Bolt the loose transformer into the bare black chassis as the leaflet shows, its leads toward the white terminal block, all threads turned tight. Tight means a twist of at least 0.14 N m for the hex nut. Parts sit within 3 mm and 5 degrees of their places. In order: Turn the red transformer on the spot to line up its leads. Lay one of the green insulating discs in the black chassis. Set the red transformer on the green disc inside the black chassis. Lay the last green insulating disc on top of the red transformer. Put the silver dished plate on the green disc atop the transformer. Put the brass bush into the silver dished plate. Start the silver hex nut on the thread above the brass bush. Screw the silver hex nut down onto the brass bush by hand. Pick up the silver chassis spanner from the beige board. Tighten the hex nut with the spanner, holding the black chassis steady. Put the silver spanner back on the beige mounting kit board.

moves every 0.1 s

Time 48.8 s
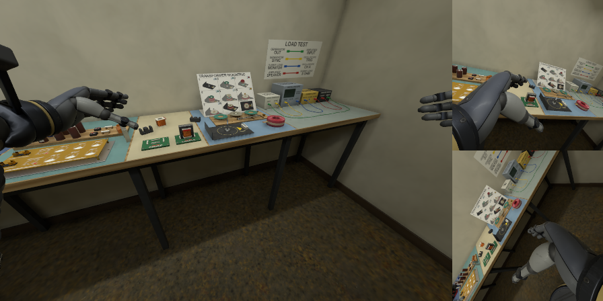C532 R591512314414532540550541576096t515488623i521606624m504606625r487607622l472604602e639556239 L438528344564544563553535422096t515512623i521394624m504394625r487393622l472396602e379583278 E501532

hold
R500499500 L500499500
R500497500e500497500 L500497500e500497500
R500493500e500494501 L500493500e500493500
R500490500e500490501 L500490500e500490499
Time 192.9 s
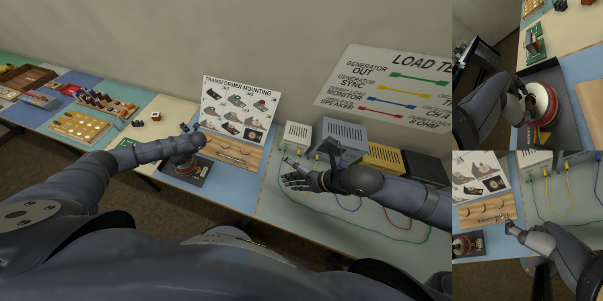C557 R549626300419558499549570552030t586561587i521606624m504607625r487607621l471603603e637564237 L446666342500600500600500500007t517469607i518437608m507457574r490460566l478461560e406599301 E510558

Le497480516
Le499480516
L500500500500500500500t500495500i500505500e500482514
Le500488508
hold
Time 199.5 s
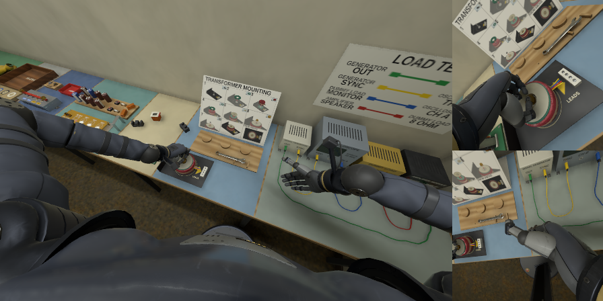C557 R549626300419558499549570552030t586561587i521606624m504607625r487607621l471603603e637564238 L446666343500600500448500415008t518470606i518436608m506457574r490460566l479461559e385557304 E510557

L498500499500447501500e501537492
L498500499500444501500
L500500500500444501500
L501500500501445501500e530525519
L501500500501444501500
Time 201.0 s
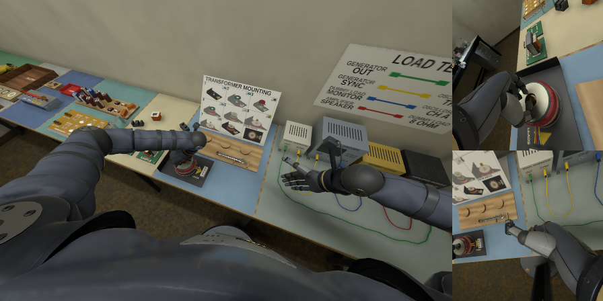C557 R549626300419558499549570552030t586561587i521606624m504607625r487607621l471603603e637564238 L446666342500600500600500500007t518469606i518437608m506457574r490460566l479461559e407585312 E510558

Li500505500
Lt500502500i500505500
Li500501500
L499501500500504500500t500499499i500503498
L500501500500523500500t501494497i501504496m500500497r500500497l500499498
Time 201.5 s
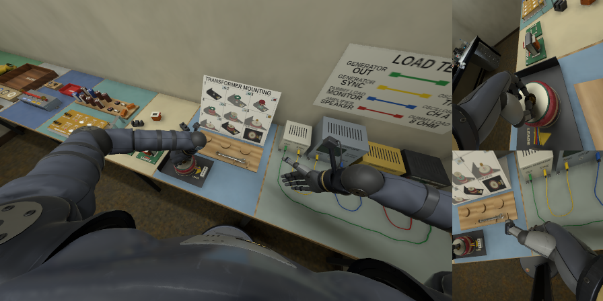C557 R549626300419558499549570552030t586561587i521606624m504607625r487607621l471603603e637564238 L446667342500600500600500498003t518468606i519442608m506457574r490460566l479461559e407585312 E510558

L500500501500544500500t500493497i501507496l501500497e482485496
L499500500500554500500t500494497i501506497m500500497r500500497l501499497
L499500501500556499500t500493497i501508497m500500497r500500497l501499498e472478490
L499500501500555499500m500500497r500500497l501499498
L499500501500555500500m500500497l500500498e470476484
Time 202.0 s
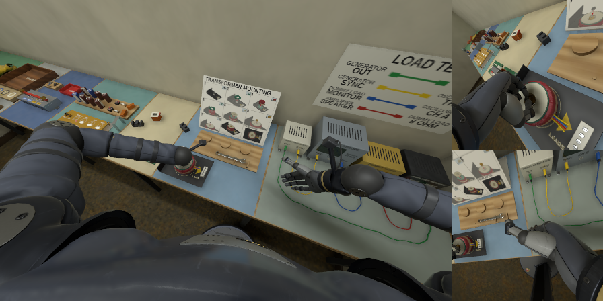C557 R549626300419558499549570552030t586561587i521606624m504607625r487607621l471603603e637564238 L446667343500600500557500418002t518467607i518443608m506456569r490460561l479460555e394575307 E510558

L500500501500556500500m500500497r500500497l500500498
L500501501500556500500e473476481
L500501500500556499500m500500497r500499497l500499498
L499501500500555499500e484483486
L500501500499555499500
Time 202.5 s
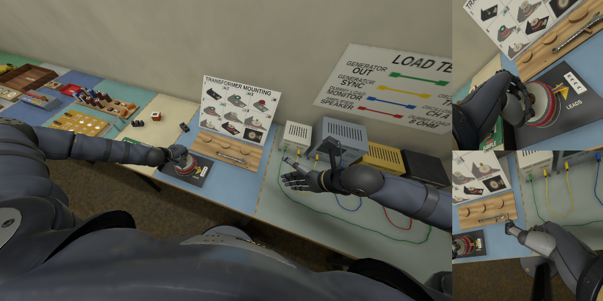C557 R549626300419558499549570552030t586561587i521606624m504607625r487607621l471603603e637564238 L447667343499600500457499410002t518467607i518443608m506456565r490459558l479459552e382563299 E510558

L501501501500555499500m500499498r500499499l500499499
L501500502501555499500
L501500502500554499500e530482532
L501500502500554500500t501493496m500499499r499499499e527496525
L501500501500554501500e521510517
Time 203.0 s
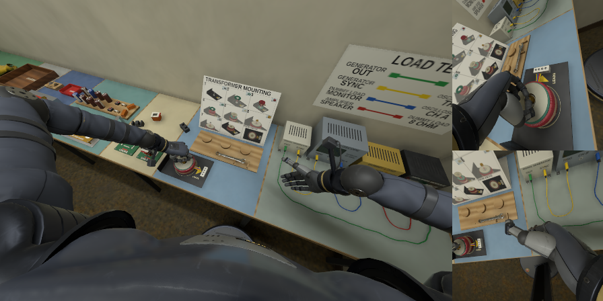C557 R549626300419558499549570552030t586561587i521606624m504607625r487607621l471603603e637564238 L447667343501600500400501491002t518467607i518443608m506455563r490458557l478458551e392554311 E510557

L501500501500555501500e519521513
L501501501499555501500e521528512
L500501501499555500500e525525512
L500501501500553500500
L501501501500534500500
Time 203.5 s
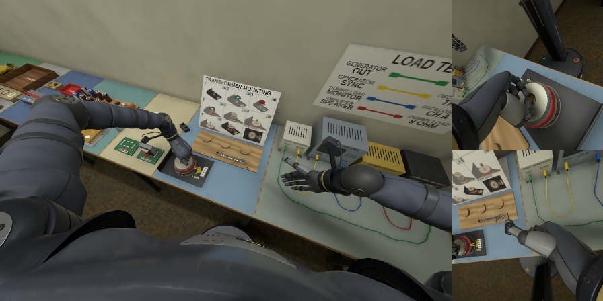C557 R549626300419558499549570552030t586561587i521606624m504607625r487607621l471603603e637564238 L447667342500600500433500575002t518466606i518443608m506455562r489458556l478458551e404564318 E510558

L501501501500513501500
L501501501500502500500
hold
hold
Lt499494497i501506497
Lt500498499i501502499
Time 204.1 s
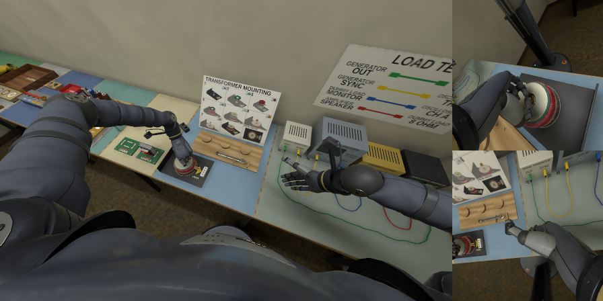C557 R549626300419558499549570552030t586561587i521606624m504607625r487607621l471603603e637564238 L447667342500600500451500587002t518466606i518443608m506455562r489458556l478458551e407565320 E510557

Lt500501500i500499500
Lt500502500i500498500
L501500501t500504501i499497500
Lt500504502i499497500
Lt500502500
Lt500500499i500497499m500501504r500501502l500501501
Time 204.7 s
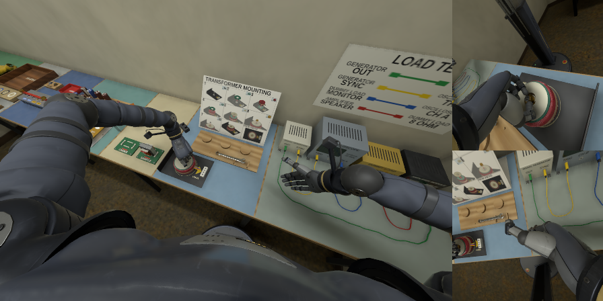C557 R549626300419558499549570552030t586561587i521606624m504607625r487607621l471603603e637564238 L447667342500600500450500587009t518470607i518438608m506455563r489458556l478458551e407565320 E510557

Lt500499499i500498500m500501506r500502506l501502505
Li500499500l500501503
L500500500500497500500m500500506l501502504e494506496
L500500500500479500500m500500505r500500502l501502503e480506487
L499501500500458500500m500501505r500500502
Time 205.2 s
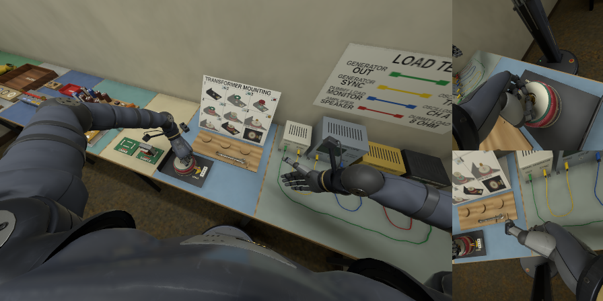C557 R549626300419558499549570552030t586561587i521606624m504607625r487607621l471603603e637564237 L447667342499600500433500574008t518470606i518437608m506456572r490460563l479462557e403566317 E510558

L499500501500446500500r500500502l500500502
L499500500500444500500m500500502r500500502
L499499500501444500500r500500502
L499499501501444500500l500500501
L500500501500444500500
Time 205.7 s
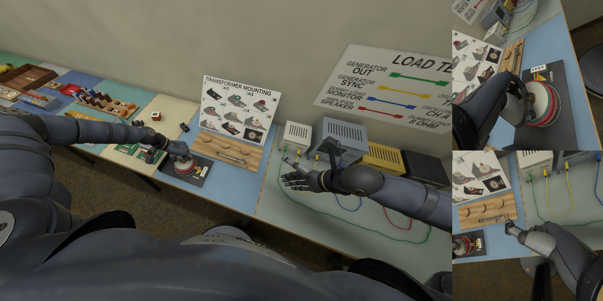C557 R549626300419558499549570552030t586561587i521606624m504607625r487607621l471603603e637564238 L447667343499600499402499480008t518470606i518437608m506456574r490460565l478461559e386562304 E510557

L502499500500446499500
L501499500501456499500e508477512
L498499501501466500500
L497501500500472501500t499499500e499501499
L499500500500474501500e497508496
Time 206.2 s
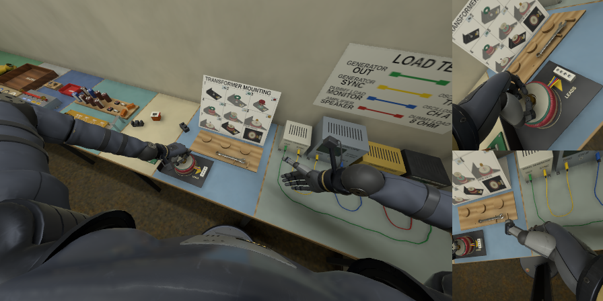C557 R549626300419558499549570552030t586561587i521606624m504607625r487607621l471603603e637564237 L446667343500600499439500420008t518469607i518437608m506456574r490460566l478461559e387554306 E510557

L499501499500466501500e494519491
L499501500500454500500e494531488
L499500499500447501500e500539490
L499500499500445501500
L499500500500444501500
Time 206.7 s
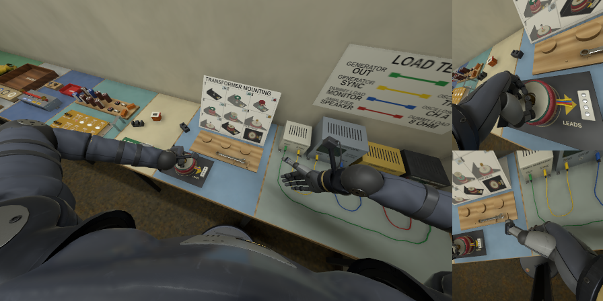C557 R549626300419558499549570552030t586561587i521606624m504607625r487607621l471603603e637564238 L446667343500600499515499401007t517469607i518437608m506456574r490460566l478461559e387570303 E510557

L500500501501444501500e530526518
L501500500501444501500
L501500500501444501500e531523515
L501500500500444501500
L501499501500445501500e527518509
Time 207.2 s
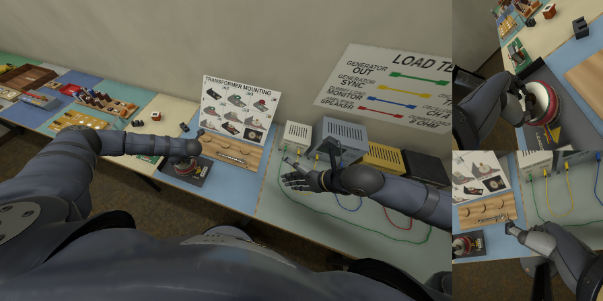C557 R549626300419558499549570552030t586561587i521606624m504607625r487607621l471603603e637564238 L446667342500600499596499473007t517469607i518437608m506456574r490460566l478461559e402582310 E510558

L501500501500459500500
L501500501500481500500
L500500500
hold
Li500501500
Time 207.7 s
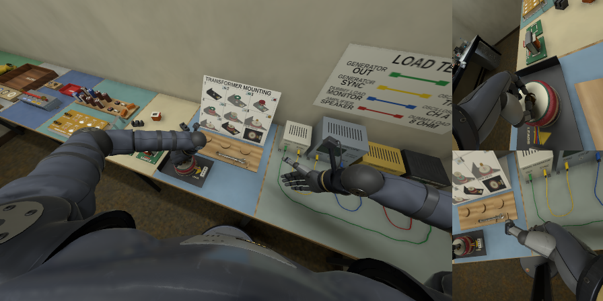C557 R549626300419558499549570552030t586561587i521606624m504607625r487607621l471603603e637564238 L446667342500600499600500500007t517469607i518437608m506456574r490460566l478461559e407586312 E510557

L500500501t501495500i501505500
hold
Li500505500
Lt500502500i500505500
Lt500500498i500502498
